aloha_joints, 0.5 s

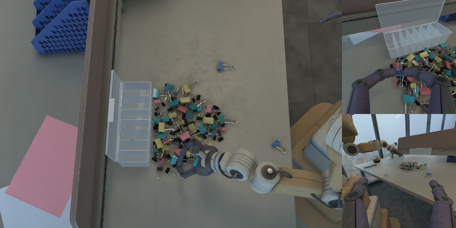R joints 4 38 -26 89 -59 34 103, 274 -114 155, 9 99 -7, 99 -9 -13, 126, tips 0 -74 146, 0 74 147. L joints -17 0 39 114 -20 -43 107, 355 526 109, 72 37 -58, 46 -89 0, 13, tips 0 17 130, 0 -13 131. Torso joints 554. Camera 16 736 1553, 30 -19 -94, -69 -72 -7
[-0.290, -0.001, 0.676, 1.987, -0.344, -0.749, 1.866, 0.10, 0.000, 0.017, 0.130, 0.000, -0.013, 0.131, 0.070, 0.668, -0.450, 1.558, -1.030, 0.596, 1.803, 1.00, 0.000, -0.074, 0.146, 0.000, 0.074, 0.147, 0.554]

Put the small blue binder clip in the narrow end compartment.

[0.127, 0.051, 0.513, 1.593, 0.301, -0.740, 1.499, 0.00, 0.000, 0.013, 0.128, 0.000, -0.008, 0.128, 0.067, 0.669, -0.450, 1.561, -1.030, 0.597, 1.801, 1.00, 0.000, -0.074, 0.146, 0.000, 0.074, 0.147, 0.554]
